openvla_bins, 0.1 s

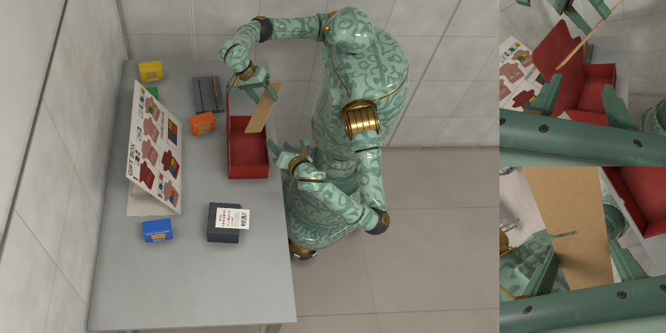R 56 -235 1610, 52 59 62, -77 0 64, 69. L 93 -71 1501, -42 -54 73, 83 11 55, 56. Base. Camera 2352, 5 -56 -83

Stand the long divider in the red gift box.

126 121 122 127 138 128 142 125 119 126 126 128 142 114 128 128 128
